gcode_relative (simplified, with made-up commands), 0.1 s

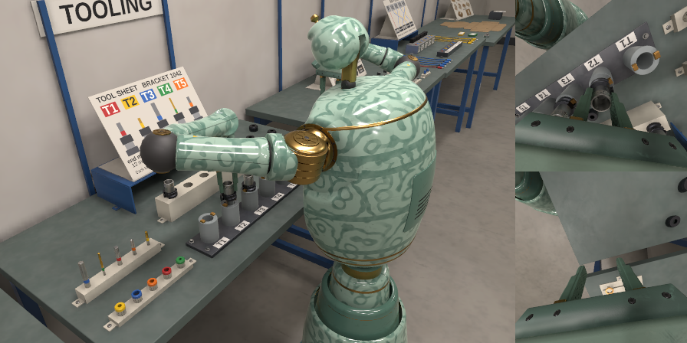R 371 -459 1068, 1 1 -100, 100 -4 1, 54. L 374 174 957, 0 -2 -100, 70 72 -1, 31. Base. Camera -358 976 1602, 53 -69 -48, -80 -59 -4

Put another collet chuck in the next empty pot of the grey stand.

T2 G91 G1 X0.0 Y0.6 Z-4.3 A0.0 B0.0 C0.0 S21.0
